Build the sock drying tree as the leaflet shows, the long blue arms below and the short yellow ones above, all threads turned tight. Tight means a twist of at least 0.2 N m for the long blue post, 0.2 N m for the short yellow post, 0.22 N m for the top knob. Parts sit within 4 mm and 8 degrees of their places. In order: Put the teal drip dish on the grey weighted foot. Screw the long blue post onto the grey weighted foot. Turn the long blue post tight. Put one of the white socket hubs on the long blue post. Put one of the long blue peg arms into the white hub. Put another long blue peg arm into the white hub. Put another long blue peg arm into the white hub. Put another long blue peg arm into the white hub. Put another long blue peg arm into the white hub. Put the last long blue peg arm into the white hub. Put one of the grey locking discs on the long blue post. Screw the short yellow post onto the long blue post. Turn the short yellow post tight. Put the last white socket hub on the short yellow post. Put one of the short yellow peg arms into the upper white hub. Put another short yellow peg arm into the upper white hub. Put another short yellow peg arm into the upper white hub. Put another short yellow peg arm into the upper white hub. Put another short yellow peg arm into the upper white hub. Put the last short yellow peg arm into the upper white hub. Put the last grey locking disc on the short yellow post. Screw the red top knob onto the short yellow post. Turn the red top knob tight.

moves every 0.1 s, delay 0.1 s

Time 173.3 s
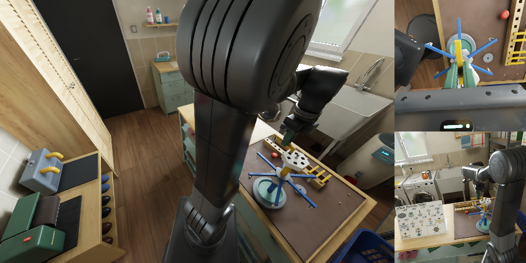C543 R585596336500600500588500547009e511508288

R499501501
R499502501
R499504500
R499506499
R500507500
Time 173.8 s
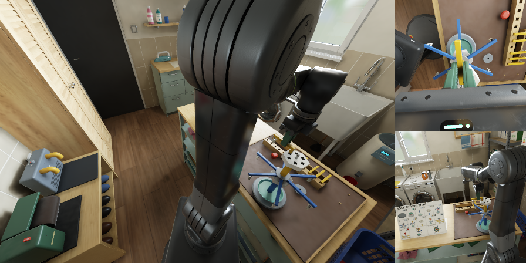C543 R584597337500600500588500547009e512508288

R500507500
R499508500
R499508500
R499507500
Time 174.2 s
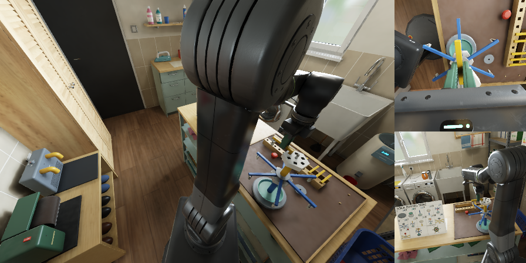C543 R584601336500600500588500547009e513508289

hold
hold
hold
R500500500500499500512
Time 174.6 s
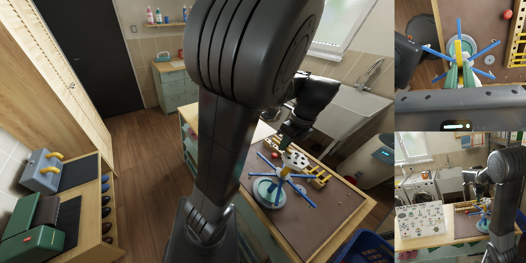C543 R584603336500600500588500547009e513508289

hold
hold
R499499500
hold
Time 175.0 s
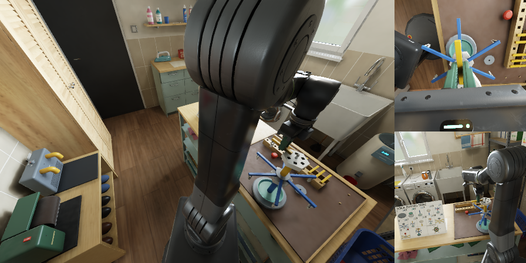C543 R585603336500600500588500548012e513508289

hold
R500493500500501500500
R501480501
R512479505500505500500
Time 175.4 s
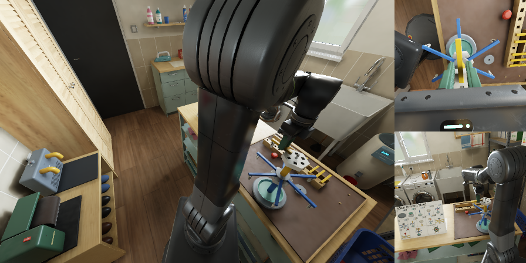C543 R585600337500600500588500547021e513508289

R531491513500513500500
R545507519500521500500
R548521520500526500500
R545529518500529500500
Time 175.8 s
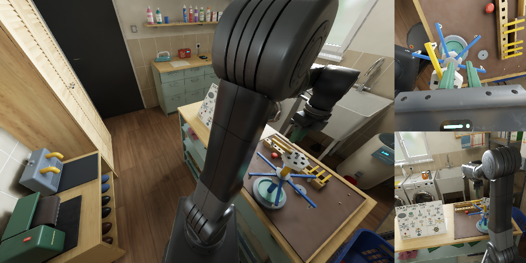C543 R599599343500600500597500525021e521510296

R543533517500530499500
R541535517500530499500
R540536517500530499500
R539538516500530499500
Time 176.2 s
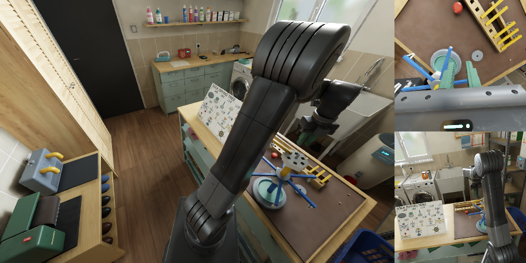C543 R618613350499600500598500481021e540516310

R538539515500530499500
R537541515501530499500
R535542515501530499500
R533543514500529499500
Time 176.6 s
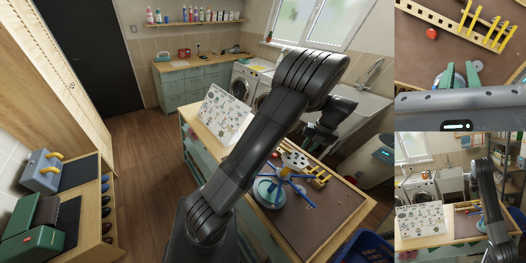C543 R635631357500600500580500440021e558528321

R531544513500529500500
R526543511501524499500
R520539508501516499500
R512531505500509499500
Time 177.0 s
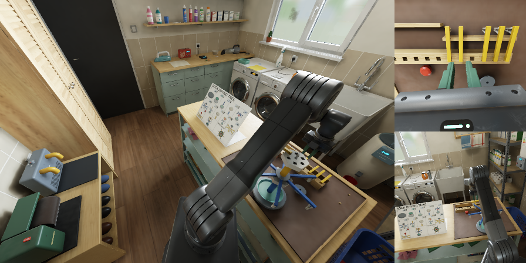C543 R648650362500600500551500414021e572543330

R506523502
R501514500
hold
R499500499
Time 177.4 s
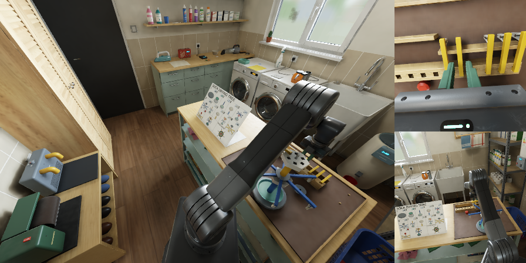C543 R650659363500600500547500412021e578550333

hold
hold
R499505500
R499512500
R499513499
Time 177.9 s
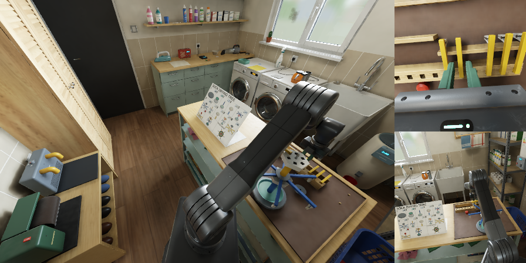C543 R651661364500600500547500412021e578551334

R499510499
R499507499
R499504499
R499502499
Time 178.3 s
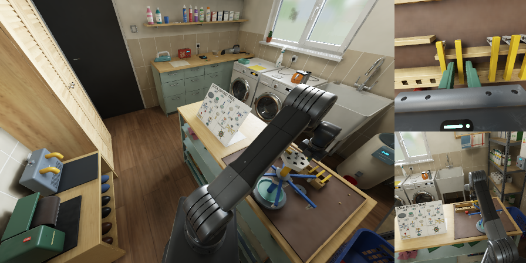C543 R651666363500600500547500412021e580554335

hold
hold
R499499500501500500479
hold
hold
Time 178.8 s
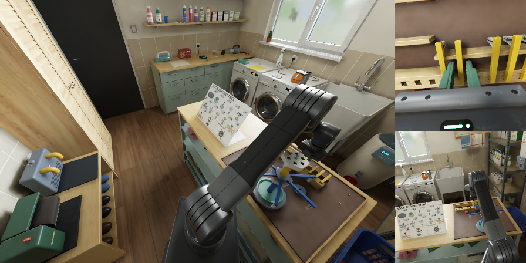C543 R651666364500600500547500412021e580554335

hold
hold
hold
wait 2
R499484499
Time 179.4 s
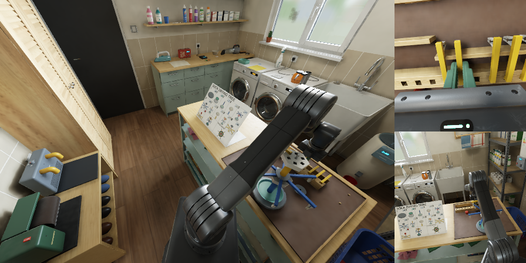C543 R651666364500600500547500412009e580554335

R498467499
R496451497500502500500
R494443494500505500500
R487442486500514500500
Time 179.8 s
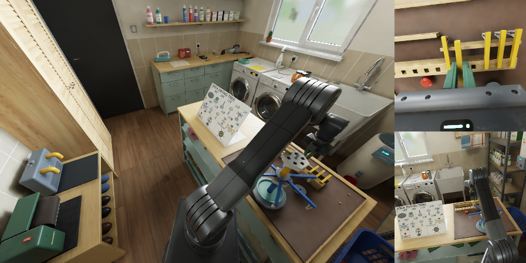C543 R650651363500600501545500411009e576547332

R478446478499523501500
R472450473500528501500
R470453470500531500500
R467455468500533500500
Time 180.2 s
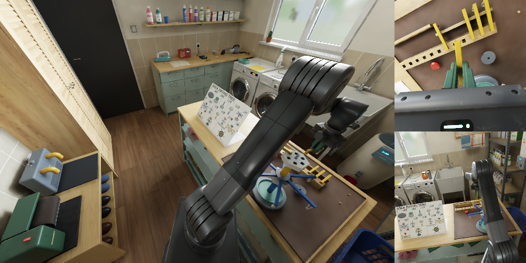C543 R641628354500600501511501401009e564532322

R466458467500533501500
R464460466500532501500
R464461465499532501500
R463463463499533501500
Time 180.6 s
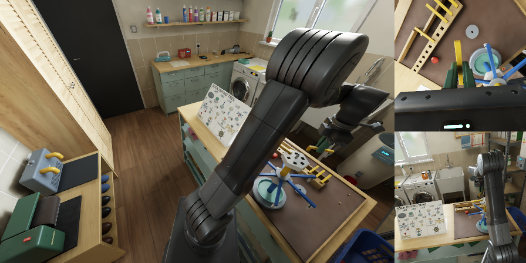C543 R626610339501600501463501407009e547519309

R462466463500533501500
R460469462500532500500
R460474461499531500500
R462484464499524501500
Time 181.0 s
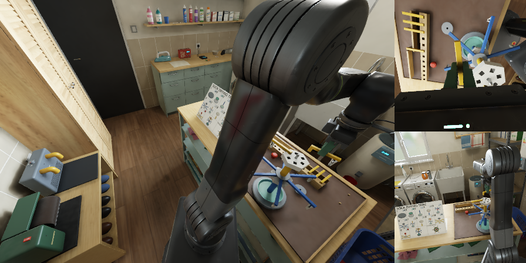C543 R610595323501600501423501436009e528511296

R468495469500516501500
R479506480500508500500
R489513490499503500500
R496510497
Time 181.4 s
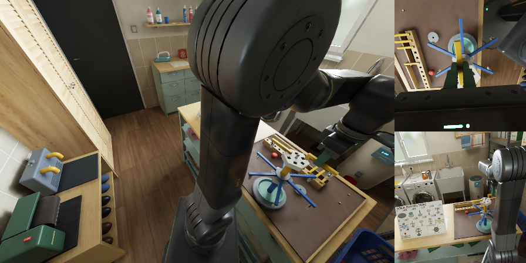C543 R598595312501600501412501453009e514508287

R499504500
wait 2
R499500500
R498501500500501500500
R498502500
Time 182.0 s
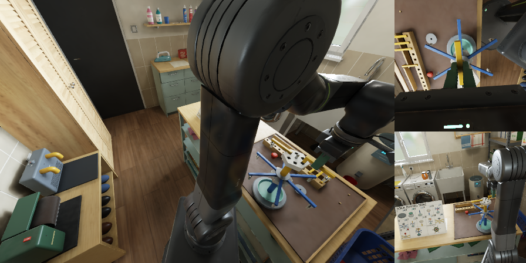C543 R598597311500600500412500453009e513508287

R499503500
R499505500
R499507500
R499508500
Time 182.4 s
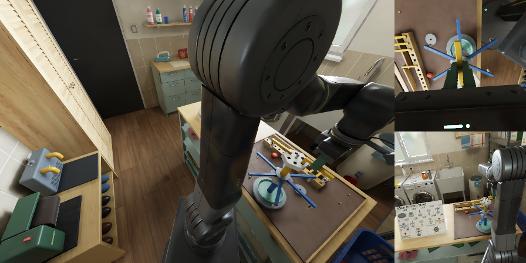C543 R598598311500600500411500454009e514508287

R500508500
R500507501500499500500
R499506501
R499504500
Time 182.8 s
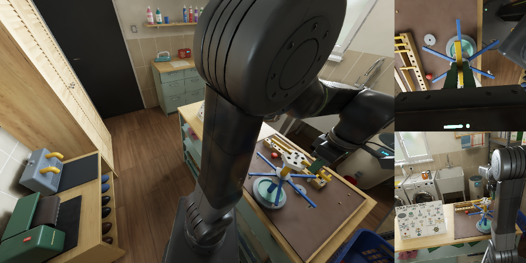C543 R598602311500600500412500453009e515509288

hold
hold
hold
R499499500500499500512
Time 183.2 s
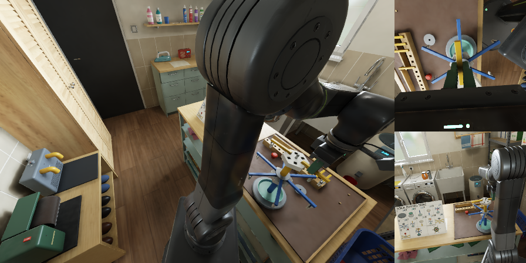C543 R598603311500600500412500453009e516509288

hold
hold
hold
hold
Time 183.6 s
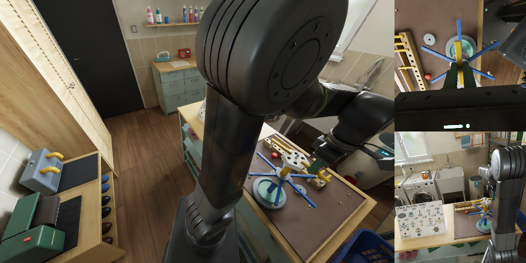C543 R598603311500600500412500452020e515509288

hold
R499493501
R500480501
R509475507500495500500
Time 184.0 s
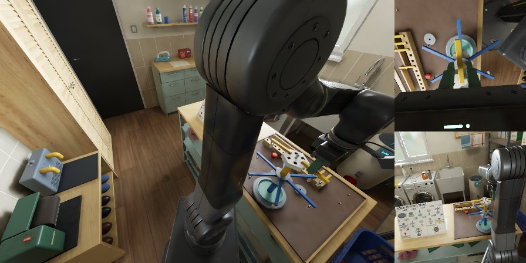C543 R598601312500600500412500452021e515509288

R525482516500487500500
R537500524500480500500
R540519526500474500500
R539532526500471500500
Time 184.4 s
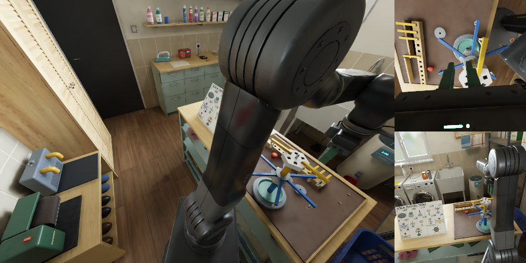C543 R610596319500600500425500434021e523509292

R537537525500471500500
R535539524501471499500
R534541523501470499500
R533542522500470499500
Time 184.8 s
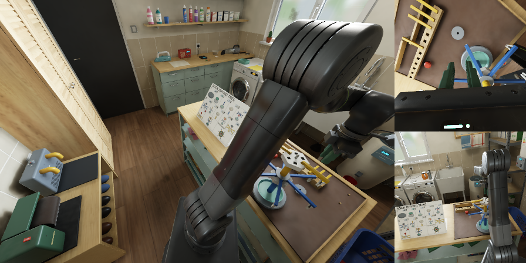C543 R626613329500600500461500408021e543516303

R533542521500470499500
R532543521501471499500
R532544520501471499500
R531544520500471499500
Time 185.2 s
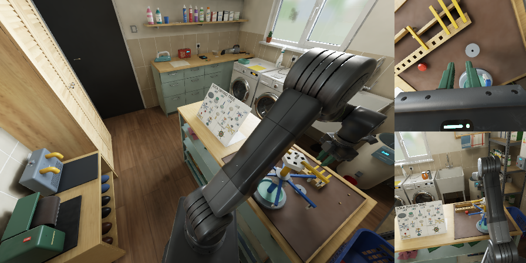C543 R641632339500600500505500400021e561527314

R530544520500471499500
R526542518500476500500
R522537514501484500500
R517530510501491499500
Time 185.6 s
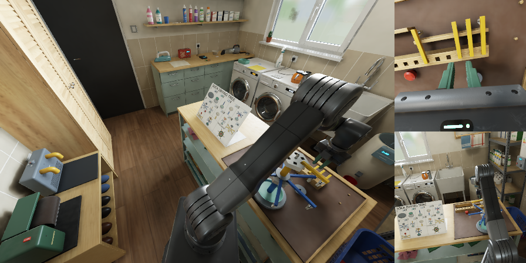C543 R653651347499600499542500409021e576542323

R511522506
R505513503
hold
hold
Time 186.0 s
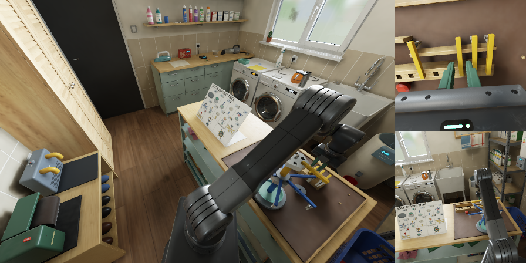C543 R658659350500600500547500411021e582551326

hold
hold
R499506500
R499512499
R498513499
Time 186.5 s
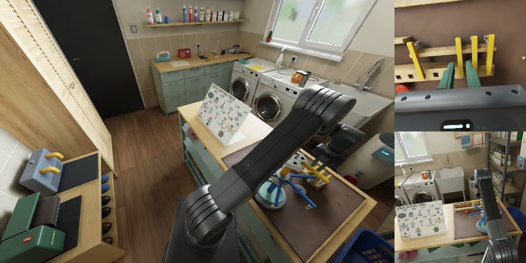C543 R658660350500600500546500411021e583551327

R498511499
R499508500
R499504499
R499501499
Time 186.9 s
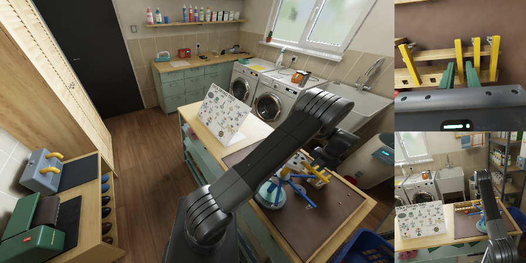C543 R658666350500600500546500411021e584554328

R499500499
R499500500500499500479
hold
hold
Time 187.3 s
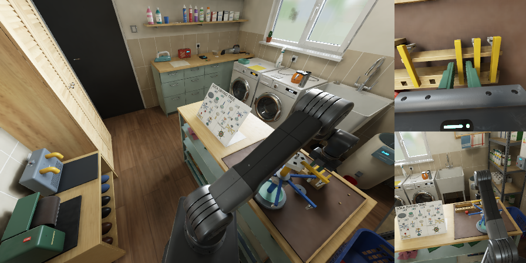C543 R658666350500600500547500412021e585554328

hold
hold
hold
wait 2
R499484499
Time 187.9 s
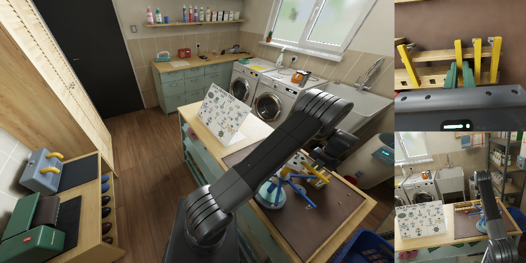C543 R658666350500600500547500412009e585554328

R499468499
R499453499
R498444499
R497439498
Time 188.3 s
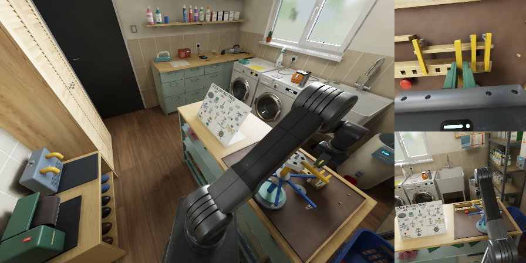C543 R658651350500600500547500412009e581548326

R495439497
R492440495
R489440494500501500500
R486440493500503500500
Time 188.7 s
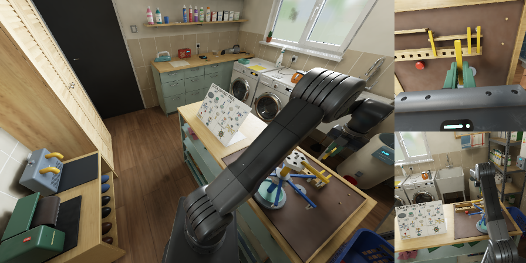C543 R655625348500600500547500412009e573538321

R483441492500506500500
R479444489500517500500
R476446487500528501500
R474450486500535501500
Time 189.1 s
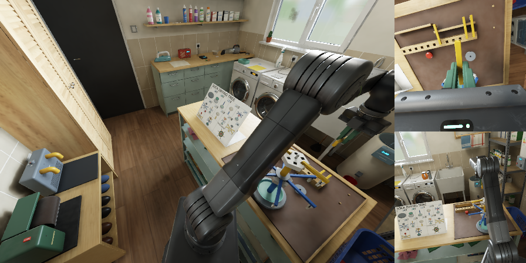C543 R648600345501600500529500404009e562528315

R472456486500540500500
R468461484500542500500
R465464482500543501500
R462468481500543501500
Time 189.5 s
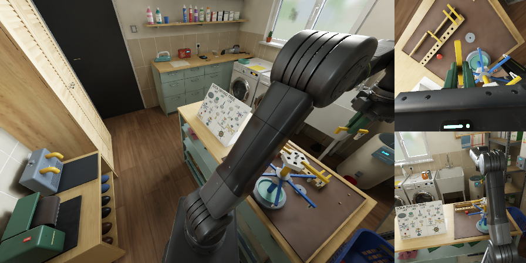C543 R635581338501600500470501405009e549519308

R459473479500542501500
R456479478500542500500
R455484477500543500500
R454492477500543501500
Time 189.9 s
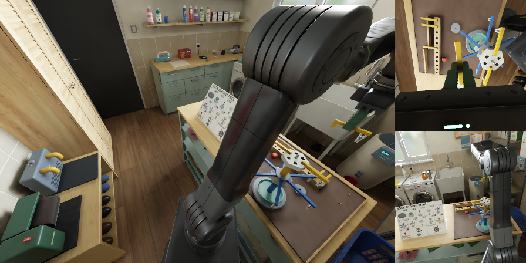C543 R618571329501600501418501442009e532512299

R454500476500543501500
R454509477499542501500
R456517478500542500500
R460528480500540500500
